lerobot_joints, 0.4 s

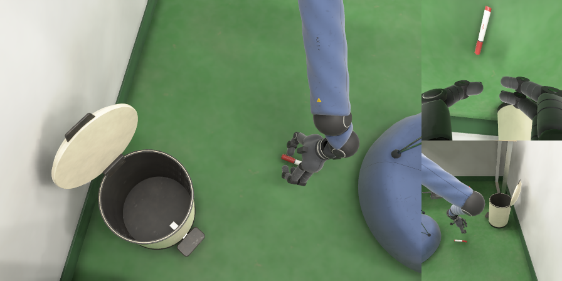R joints 37 53 -107 105 -20 -61 62, 413 -359 157, 28 -23 -93, 62 78 -1, 31, tips 0 -27 159, 15 26 160, -15 26 160. Torso joints 457. Camera 817 -241 1411, -18 -23 -96, -84 54 3
{"j1.pos": 37.5, "j2.pos": 53.3, "j3.pos": -106.6, "j4.pos": 105.4, "j5.pos": -20.2, "j6.pos": -61.5, "j7.pos": 62.1, "grip.pos": 20, "thumb_x.pos": 0.0, "thumb_y.pos": -27.4, "thumb_z.pos": 158.5, "index_x.pos": 15.2, "index_y.pos": 25.6, "index_z.pos": 159.9, "middle_x.pos": -15.2, "middle_y.pos": 25.9, "middle_z.pos": 160.0, "t1.pos": 457.3}

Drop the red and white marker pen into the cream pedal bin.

{"j1.pos": 30.6, "j2.pos": 51.3, "j3.pos": -107.6, "j4.pos": 99.9, "j5.pos": -9.2, "j6.pos": -54.5, "j7.pos": 67.9, "grip.pos": 20, "thumb_x.pos": 0.0, "thumb_y.pos": -27.5, "thumb_z.pos": 159.1, "index_x.pos": 15.2, "index_y.pos": 25.8, "index_z.pos": 160.0, "middle_x.pos": -15.2, "middle_y.pos": 26.5, "middle_z.pos": 160.2, "t1.pos": 458.3}
